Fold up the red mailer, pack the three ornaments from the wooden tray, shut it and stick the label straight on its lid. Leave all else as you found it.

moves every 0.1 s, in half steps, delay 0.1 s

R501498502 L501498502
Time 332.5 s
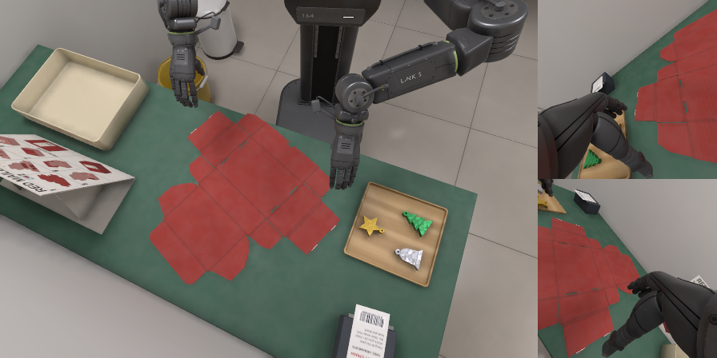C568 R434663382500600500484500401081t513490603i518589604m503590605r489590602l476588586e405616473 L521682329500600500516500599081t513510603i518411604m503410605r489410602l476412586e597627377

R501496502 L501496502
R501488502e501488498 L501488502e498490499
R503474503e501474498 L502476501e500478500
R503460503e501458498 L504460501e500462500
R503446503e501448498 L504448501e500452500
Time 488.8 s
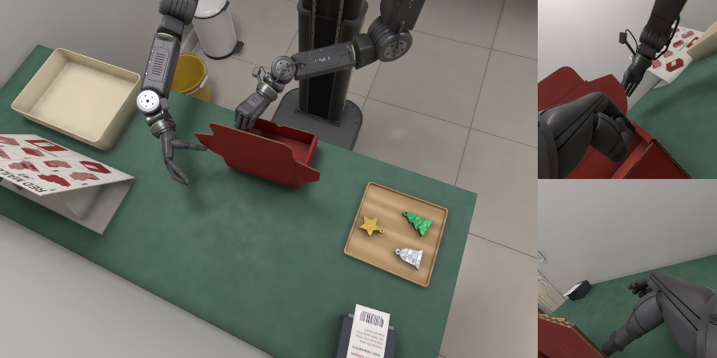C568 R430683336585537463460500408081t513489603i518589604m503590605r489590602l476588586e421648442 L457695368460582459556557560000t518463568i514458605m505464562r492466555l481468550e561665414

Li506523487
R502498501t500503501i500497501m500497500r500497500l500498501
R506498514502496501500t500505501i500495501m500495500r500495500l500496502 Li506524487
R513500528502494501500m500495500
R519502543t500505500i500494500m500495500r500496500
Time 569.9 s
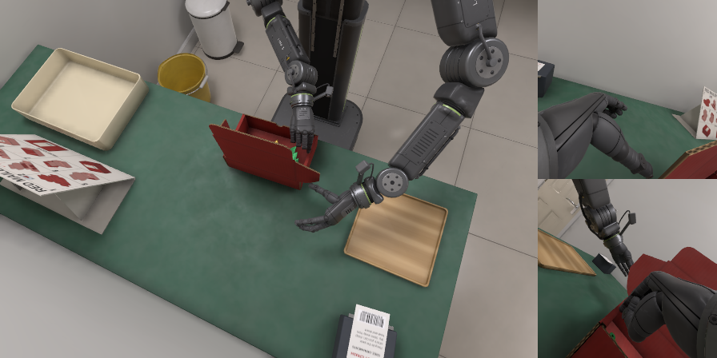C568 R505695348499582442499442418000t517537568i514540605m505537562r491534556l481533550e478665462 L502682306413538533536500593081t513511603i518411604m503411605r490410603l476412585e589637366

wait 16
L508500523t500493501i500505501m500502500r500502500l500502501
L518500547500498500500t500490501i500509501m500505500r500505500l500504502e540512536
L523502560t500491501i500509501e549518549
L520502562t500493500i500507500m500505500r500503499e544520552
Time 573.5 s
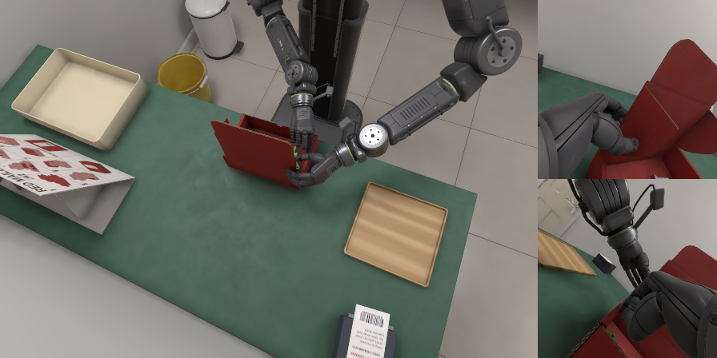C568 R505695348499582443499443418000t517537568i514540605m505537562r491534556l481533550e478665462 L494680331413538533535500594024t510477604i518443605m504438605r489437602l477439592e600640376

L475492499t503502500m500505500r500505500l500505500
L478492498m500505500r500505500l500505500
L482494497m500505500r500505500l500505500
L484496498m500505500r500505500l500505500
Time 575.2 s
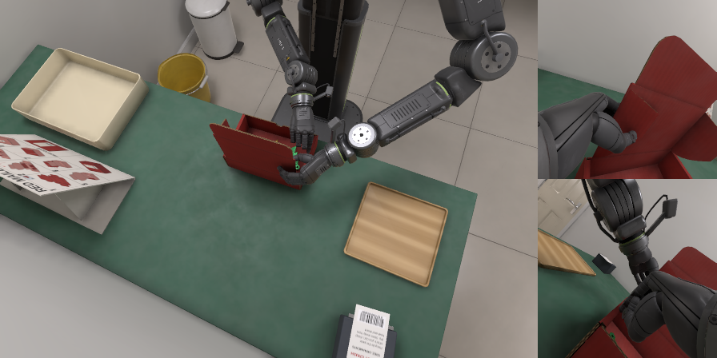C568 R505695348499582442499442418000t517537568i514540605m505537562r491534556l481533550e478665462 L488678330413537533535500594005t512468602i518451603m504452604r490452601l477449592e596639371

L500502500t499491497m500506498
Ri505477487 Lm500506498l500501500
hold
Lt499490497m500506498r500504499
Li499504499l500501500
hold
Lm500507497r501505498
L500500500t499495498i500502499m500503498r501502499
L501498498t500500499i501500500m501500500r500499500
Lt500501500i501499500m500499500l500498500
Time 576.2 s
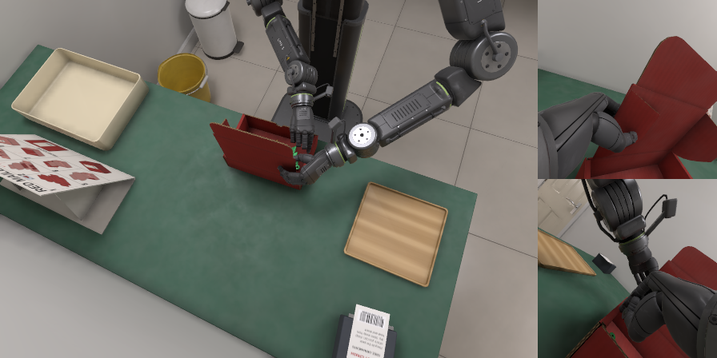C568 R505695348499582443499443418000t517537568i514540605m505537562r491534556l481533550e478665462 L489678330413537533535500594005t512469603i517452603m503452605r490452602l477451592e596639372

Ri505478487 L504498499t500501500i500498500m500498500r500498500l500497500
L508498500t500501500i500497500m500497500r500497500l500496500
L510500501t500502500i500497500m500497500r500497500l500496500
L511500499t500509500i500490501m500488500r500488500l499489500
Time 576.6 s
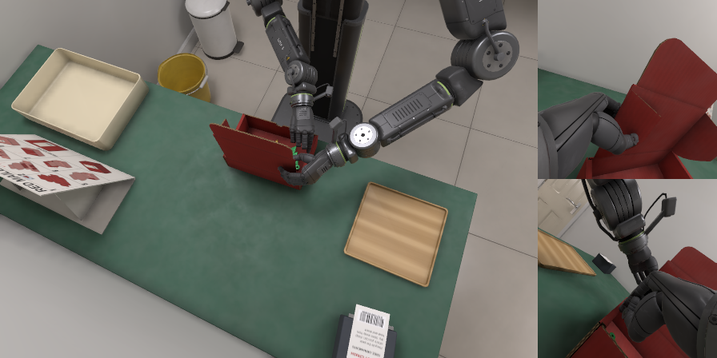C568 R505695348499582442499442418000t517537568i514540605m505537562r491534556l481533550e478665462 L489678330413537533535500594011t512473604i518449604m503449605r490449602l477448592e597639371

L511500499t500517500i500484501m500484499r500488500l498485500
Ri505477487 L513500499t501523500i500480502m500483500r500485500l499484500
L513500499t501521499i500487501m500488500r500487500l501490500
L513500497t501516498i500495500l502495500
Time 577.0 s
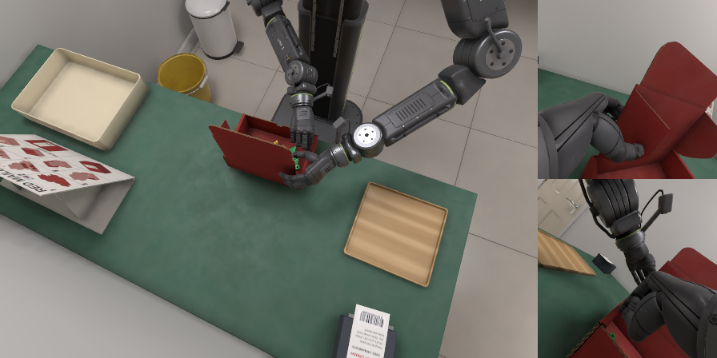C568 R505695348499582442499442418000t517537568i514540605m505537562r491534556l481533550e478665462 L491678330413538533535500594049t512492604i518431606m503432605r489435602l475431592e598639372

L515500498r500495500l502498500
L516500496t502503500l501497500
L516498494t500495501i500499500
L517500492t499491502
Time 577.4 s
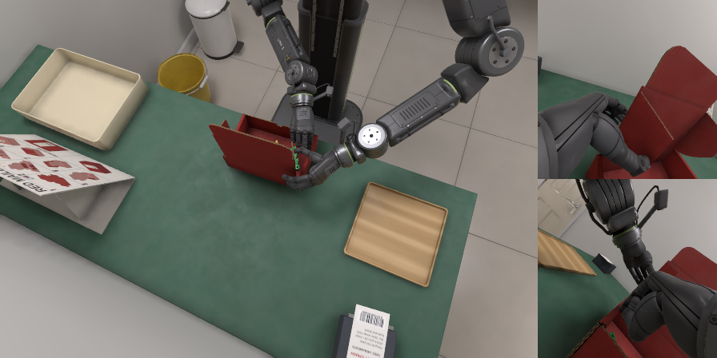C568 R505695348499582443499443418000t517537568i514540605m505537562r491534556l481533550e478665462 L494678329413537533535500594063t514504603i518429605m503428605r489428602l477426592e599639374

L519500491t499491501
L519500491
L519500493
L521500491
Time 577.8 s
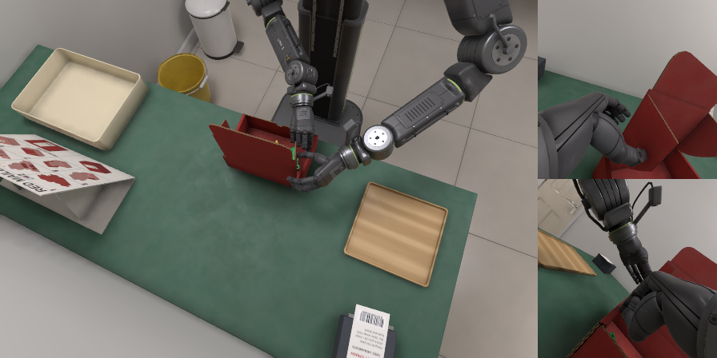C568 R505695348499582443499443418000t517537568i514540605m505537562r491534556l481533550e478665462 L497678328413538533535500594054t513495604i518428605m503428605r489428602l477426592e601638375

L528500489
Ri505478487 L533500484e513494506
L538500477
L533500478
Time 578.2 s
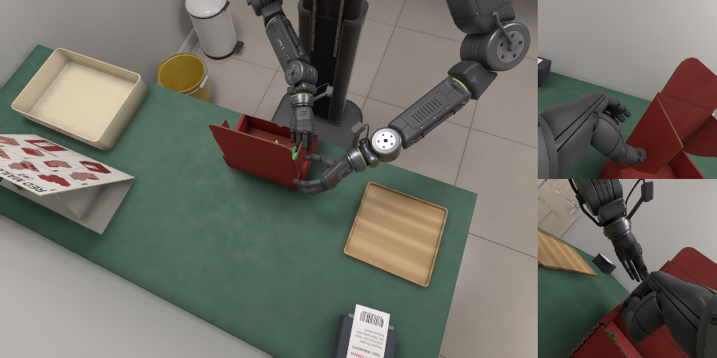C568 R505695348499582443499443418000t517537568i514540605m505537562r491534556l481533550e478665462 L501678326413538533535500594054t513494604i518428605m503428605r489428602l477426592e602638376

L523500484
hold
hold
hold
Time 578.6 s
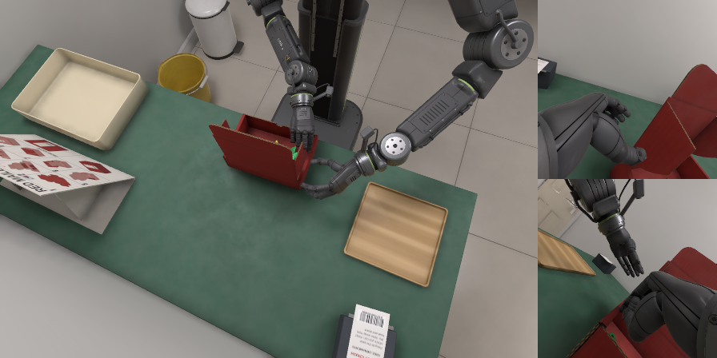C568 R505695348499582442499442418000t517537568i514540605m505537562r491534556l481533550e478664462 L505678323413537533535500594054t513494604i518428605m503428605r489428602l477426592e604637376

hold
L512492495502508486500t500505500i500495500m500494500r500494500l500495498
L526484489505518474500t500510500i500489500m500489500r500489500l500492497
L540476482506524462500t500515499i500486499m500484500r500487500l499489495
L547472480506524458500t500512499m500487500r500487500l500491496
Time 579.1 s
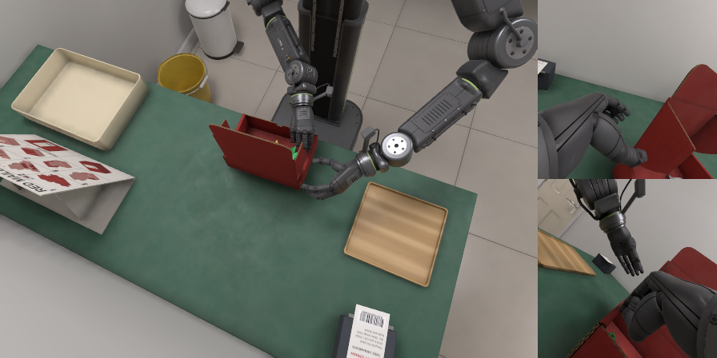C568 R505695348499582442499442418000t517537568i514540605m505537562r491534556l481533550e478664462 L506677323416542536538498592063t513498604i518423606m503423605r489422602l477423591e605633373

L542456485498514456500i500493499r500493500l499493497
Ri505477487 L532438490487504457500r500496500l499495497
L524420496476496458500
Ri505478487 L516410500471492461500
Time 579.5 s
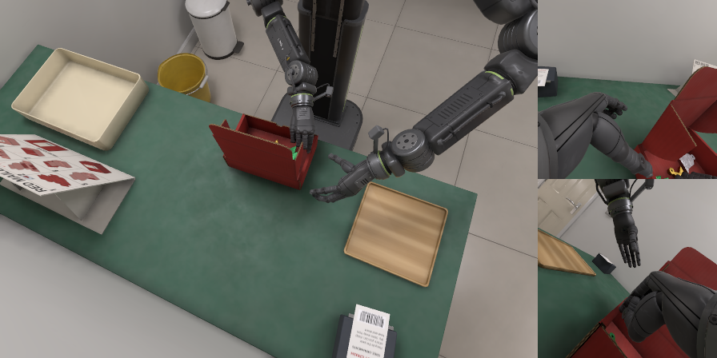C568 R505695348499582442499442418000t517537568i514540604m505537562r491534556l481533550e478664462 L513672321432559543545488588081t513510603i518411604m503410605r489410602l477415587e609616364

L512406501468490464500
Ri505478488 L508406500467490464500
L496410501467492464500
L482416503467498462500
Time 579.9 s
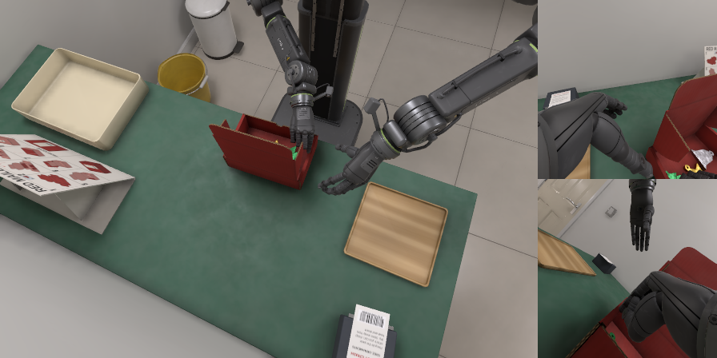C568 R505695348499582443499442418000t517537568i514540605m505537562r491534556l481533550e478664462 L516659321445578530540494591081t513510603i518411604m503410605r489410603l477415587e613602363

L462424508471506461500
Ri505479488 L444432514476514460500
L433436519478520459500e429474441
L425440523478522459500e418472438
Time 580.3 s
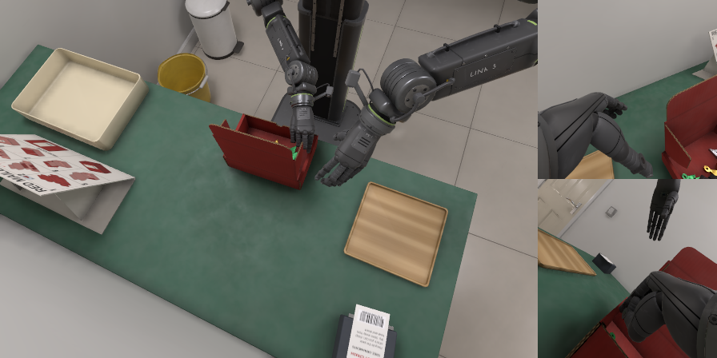C568 R505695348499582443499443418000t517537568i514540604m505537562r491534556l481533550e478664462 L513647321463591516540500592081t513510603i518411604m503410605r489410603l477415587e610599359

L411454527475522462500
L397470534472520467500
L385492539468520472500
L383510540467516478500e368496453
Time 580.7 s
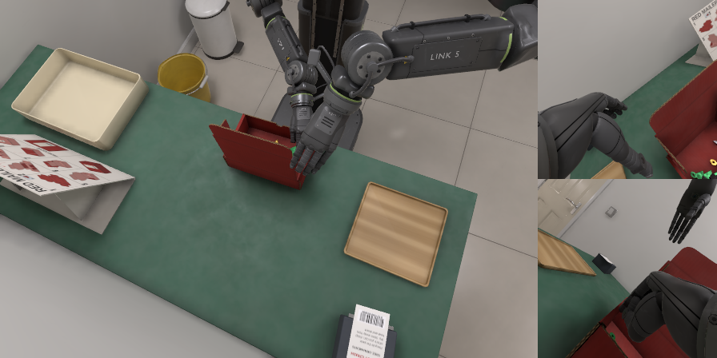C568 R505695348499582442499442418000t517537568i514540605m505537562r491534556l481533550e477665462 L500639325484599507551502586081t513510603i518411604m503410605r489410603l477414587e595595349

L407536528472512488500e395498468
L437560516478506496500e428514484
L463578504484502504500e460532495
R501522504504500501500 L478584498488502507500l500498499
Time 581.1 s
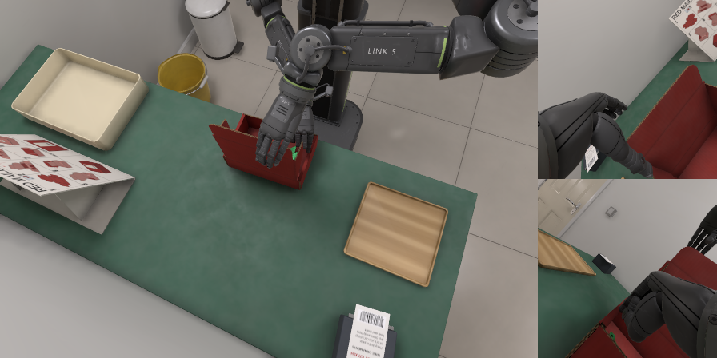C568 R505695348500582442499442418000t517537568i514540604m505537562r491534556l481533550e478665462 L485643329494599492557510581081t513510603i518411604m503410605r489410603l477414587e577595343

L485578496490502507500
L487568494490500507500
L491554495489500509500
L495540496487500511500e503546511
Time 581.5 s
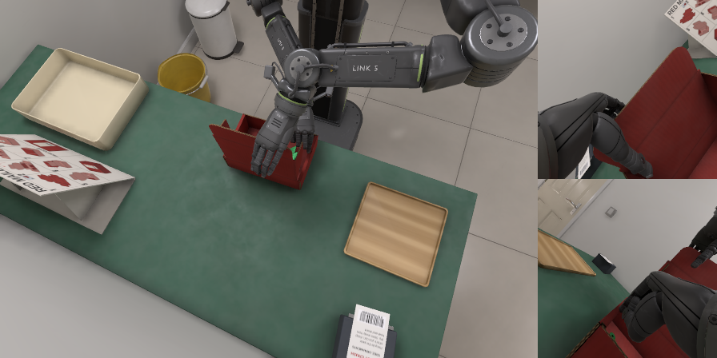C568 R505695348500582442499442418000t517537568i514540605m505537562r491534556l481533550e478665462 L482656328490598486558517580081t513510603i518411604m503410605r489410603l476412586e574602343

L495526496481500515500
L497512497474500520500
Ri505479489 L496502499466500524500
L496496501461500527500
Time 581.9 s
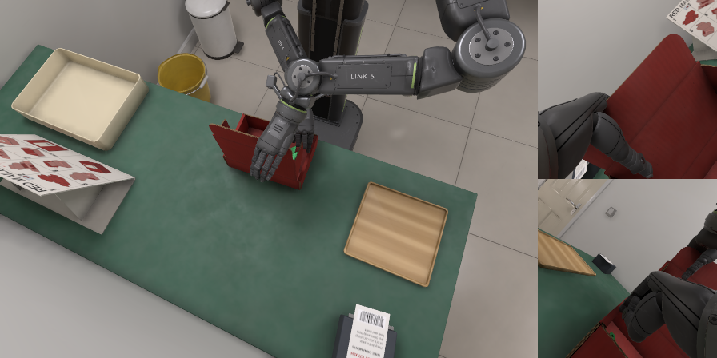C568 R505695349500582442499442418000t517537568i514540605m505537562r491534556l481533550e478665462 L480660327483596477556529578081t513510603i518411604m503410605r489410603l476412586e575609345

L495494503458500530500
L496496507458500530500e511546520
L501504517461500529500e509546521
L505512528466500526500
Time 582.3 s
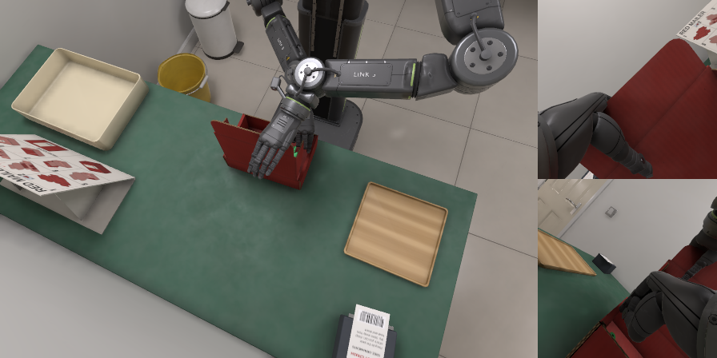C568 R505695349500582442499442418000t517537568i514540604m505537562r491534556l481533550e478665462 L479659327470585457550552569081t513510603i518411604m503410605r489410603l476412586e577616348

L507524533473500522500
L507534533479500517500e508556529
L507546527484500514500e511562536
L503554519488500513500e511568543
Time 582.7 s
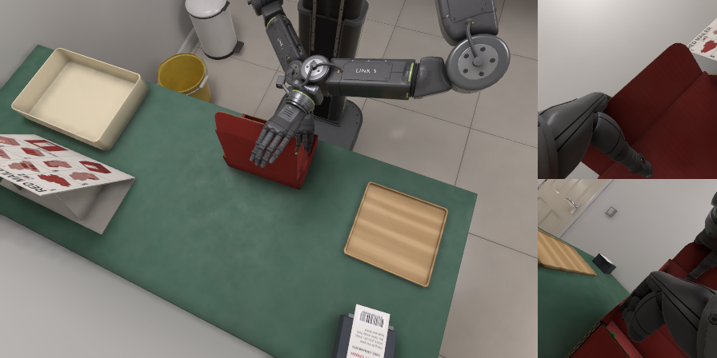C568 R505695349499582442499442418000t517537568i514540605m505537562r491534556l481533550e478664462 L480658331461574445544567559081t513510603i518411604m503410605r489410603l476412586e578622351

Ri504479489 L502552515490500512500e510566544
L503548513491500510500e509558542
L503538511e507544533
Ri504480489 L504526509e505526520
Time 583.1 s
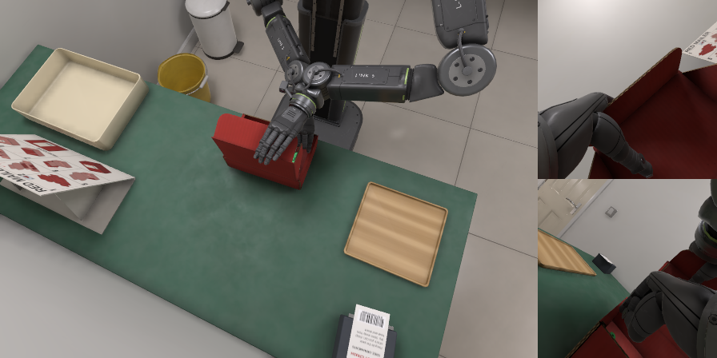C568 R505695349500582442499442418000t517537568i515540604m505537562r491534556l481533550e478665462 L481666334457568441540573555081t513510603i518411604m503410605r489410603l476412586e580631357

L502504507502500499500
Ri504481490 L503482505510500493500
L502466501518498488500
Ri504481490 L502462501520500487500
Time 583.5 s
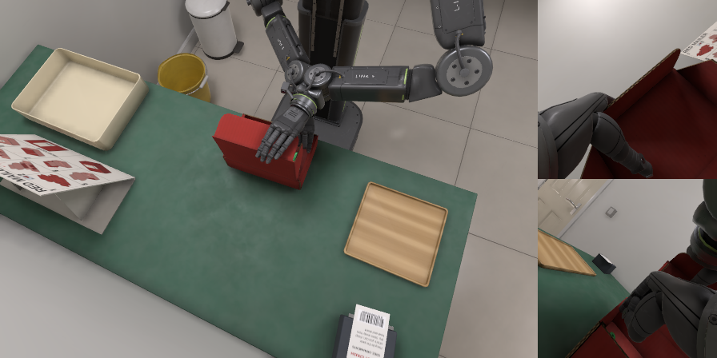C568 R505695349500582442499442418000t517537568i514540605m505537562r491534556l481533550e478665462 L482667336457568441540573555081t513510603i518411604m503410605r489410603l476412586e581634359

L500470500515500490500
Ri504482490
hold
hold
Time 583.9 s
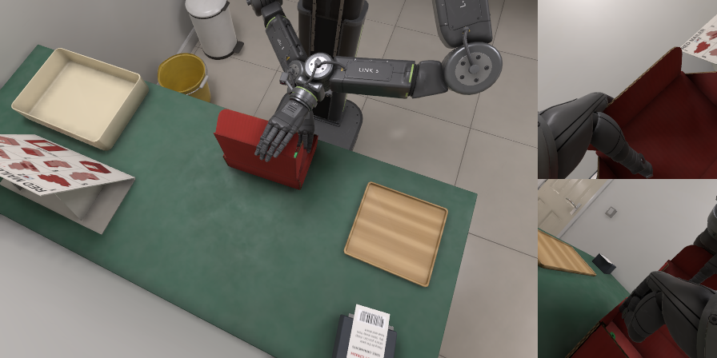C568 R505695349500582442499442418000t517537568i514540605m505537562r491534556l481533550e478665462 L482662336462576447544565562081t513510603i518411604m503410605r489410603l476412586e582630357

hold
Ri504481489
hold
hold
Ri504481490 L501502498
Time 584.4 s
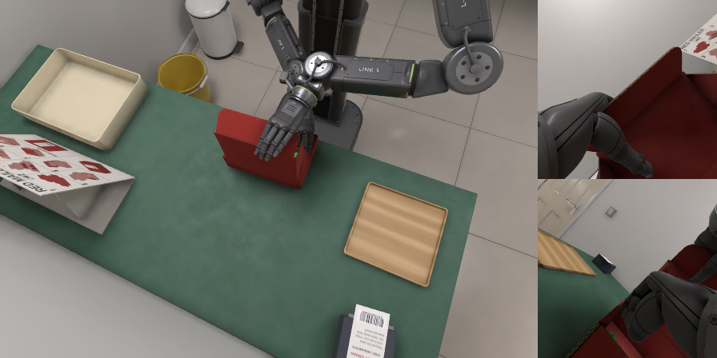C568 R505695349500582442499442418000t517537568i514541605m505537562r491534556l481533550e478665462 L482662336462576448544565562081t513510603i518411604m503410605r489410603l476412586e582630357

Ri504480489
hold
Ri504480490
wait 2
Ri504481491 L501480504
Ri504482491 L503458511502500499500
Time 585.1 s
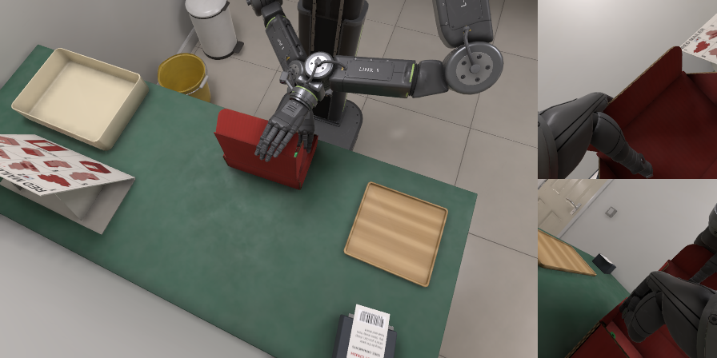C568 R505695349500582442499442418000t517537568i514540604m505537562r491534556l481533550e478665462 L482662336462576447544565562081t513510603i518411604m503410605r489410603l476412586e582630357

L503440519511504491500e503466480
R498518501 L499436525519510483500e500450471
R496504499i504483491e482502491 L496436528527516476500
R497488497e467504485 L494438529533518472500
